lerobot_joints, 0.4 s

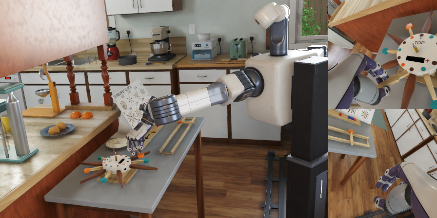R joints 89 71 -92 127 55 -68 63, 499 -270 1016, 0 0 -100, 100 1 0, 17, tips 15 31 124, 24 63 126, 6 64 125, -10 40 66, -21 39 60. L joints 44 87 -61 118 47 -94 118, 404 518 939, 0 0 -100, -12 -99 0, 6, tips 15 -35 124, 23 -56 125, 6 -56 124, -10 -42 56, -22 -41 52. Torso joints 729. Base. Camera -872 1264 1593, 78 -55 -30, -60 -80 -8
{"right_j1.pos": 88.9, "right_j2.pos": 71.1, "right_j3.pos": -92.5, "right_j4.pos": 127.1, "right_j5.pos": 55.2, "right_j6.pos": -67.8, "right_j7.pos": 63.0, "right_grip.pos": 18, "right_thumb_x.pos": 15.2, "right_thumb_y.pos": 30.9, "right_thumb_z.pos": 124.3, "right_index_x.pos": 23.6, "right_index_y.pos": 62.9, "right_index_z.pos": 125.7, "right_middle_x.pos": 6.3, "right_middle_y.pos": 63.7, "right_middle_z.pos": 125.2, "right_ring_x.pos": -9.8, "right_ring_y.pos": 39.8, "right_ring_z.pos": 66.0, "right_little_x.pos": -21.0, "right_little_y.pos": 38.8, "right_little_z.pos": 59.9, "left_j1.pos": 44.3, "left_j2.pos": 86.9, "left_j3.pos": -60.7, "left_j4.pos": 118.3, "left_j5.pos": 46.9, "left_j6.pos": -93.7, "left_j7.pos": 118.1, "left_grip.pos": 7, "left_thumb_x.pos": 15.0, "left_thumb_y.pos": -34.6, "left_thumb_z.pos": 123.6, "left_index_x.pos": 23.4, "left_index_y.pos": -55.8, "left_index_z.pos": 125.2, "left_middle_x.pos": 5.9, "left_middle_y.pos": -56.0, "left_middle_z.pos": 124.4, "left_ring_x.pos": -10.3, "left_ring_y.pos": -42.0, "left_ring_z.pos": 56.2, "left_little_x.pos": -21.7, "left_little_y.pos": -41.3, "left_little_z.pos": 51.6, "t1.pos": 728.8, "forward.pos": 0.0, "left.pos": 0.0, "turn_left.pos": 0.0}

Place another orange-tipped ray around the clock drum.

{"right_j1.pos": 88.9, "right_j2.pos": 71.2, "right_j3.pos": -92.5, "right_j4.pos": 127.1, "right_j5.pos": 55.2, "right_j6.pos": -67.8, "right_j7.pos": 63.0, "right_grip.pos": 18, "right_thumb_x.pos": 15.3, "right_thumb_y.pos": 30.7, "right_thumb_z.pos": 124.3, "right_index_x.pos": 23.6, "right_index_y.pos": 62.9, "right_index_z.pos": 125.7, "right_middle_x.pos": 6.3, "right_middle_y.pos": 63.7, "right_middle_z.pos": 125.1, "right_ring_x.pos": -9.8, "right_ring_y.pos": 39.8, "right_ring_z.pos": 65.9, "right_little_x.pos": -20.8, "right_little_y.pos": 38.7, "right_little_z.pos": 60.0, "left_j1.pos": 37.6, "left_j2.pos": 85.0, "left_j3.pos": -64.9, "left_j4.pos": 109.4, "left_j5.pos": 45.2, "left_j6.pos": -87.9, "left_j7.pos": 128.8, "left_grip.pos": 0, "left_thumb_x.pos": 17.2, "left_thumb_y.pos": -50.7, "left_thumb_z.pos": 117.5, "left_index_x.pos": 21.6, "left_index_y.pos": -46.2, "left_index_z.pos": 121.6, "left_middle_x.pos": 5.6, "left_middle_y.pos": -49.4, "left_middle_z.pos": 121.2, "left_ring_x.pos": -10.1, "left_ring_y.pos": -41.9, "left_ring_z.pos": 56.4, "left_little_x.pos": -21.2, "left_little_y.pos": -40.9, "left_little_z.pos": 52.0, "t1.pos": 728.9, "forward.pos": 0.0, "left.pos": -0.1, "turn_left.pos": 0.0}
